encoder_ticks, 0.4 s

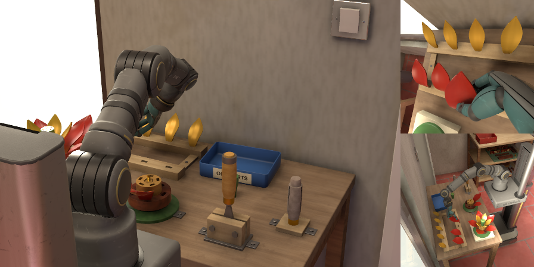R joints -11 57 1 59 39 69 30, 536 260 900, -58 72 -37, 56 2 -83, 3, tips 14 33 104, 18 48 104, 4 48 102. Torso joints 528. Base. Camera -697 -588 1592, 80 41 -43, 45 -89 -1
1917,2700,2063,2723,2495,2832,2389,3,14,33,104,18,48,104,4,48,102,528,0,0,2048

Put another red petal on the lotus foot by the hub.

1953,2615,2070,2797,2366,3020,2102,0,15,41,101,18,44,102,4,45,101,527,0,0,2048
